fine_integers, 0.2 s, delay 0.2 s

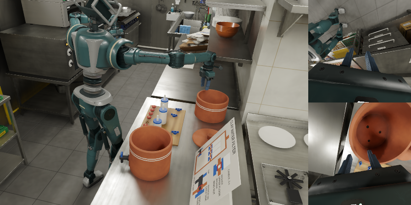R 463 -554 189, -1 0 -100, -47 -88 0, 47. L 462 292 266, -8 -37 -92, 99 -15 -2, 36. Base. Camera -871 -1255 919, 66 56 -51, 67 -75 4
46330,-55418,18866,30486,-7585,-173,4651,46241,29178,26565,21713,18741,-4495,3558,0,0,0

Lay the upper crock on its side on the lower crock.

48989,-54833,18513,30474,-7585,-44,4651,46209,29181,26605,21711,18734,-4500,3558,2,-2,0
